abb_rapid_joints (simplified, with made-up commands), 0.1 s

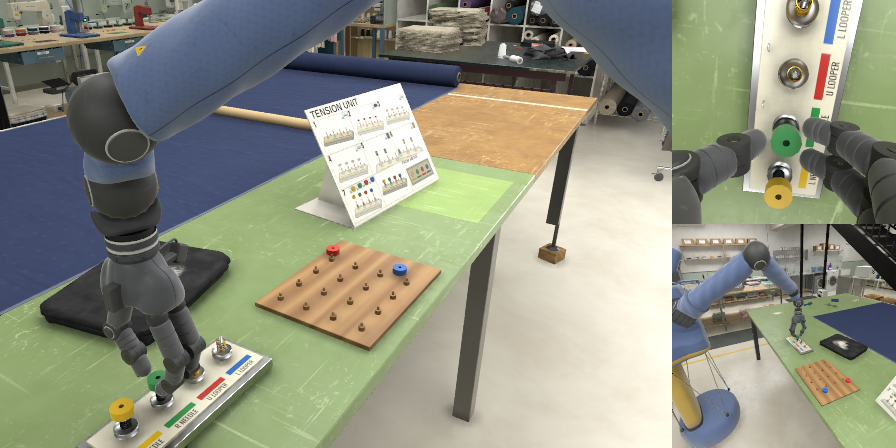R joints -46 142 25 100 -51 27 -31, 781 -438 936, -1 0 -100, -99 13 0, 30, tips 0 -27 177, 15 25 178, -15 25 178. Torso joints 616. Base. Camera 358 16 1422, 31 -85 -43, -94 -35 0
MoveAbsJ [-46.1,141.8,25.0,100.1,-51.5,26.8,-31.1], v10, fine, tool0;
g_MoveTo 29.6;
Set_thumb [0.0,-26.7,176.6];
Set_index [15.2,25.4,178.2];
Set_middle [-15.2,25.5,177.8];
Set_torso [616.0];
Set_base [0.0,0.0,0.0];

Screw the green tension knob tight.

MoveAbsJ [-44.5,144.5,20.8,100.6,-46.8,28.2,-55.0], v200, fine, tool0;
Set_thumb [0.0,-26.8,176.6];
Set_middle [-15.2,25.6,177.7];
Set_base [0.0,0.1,0.0];
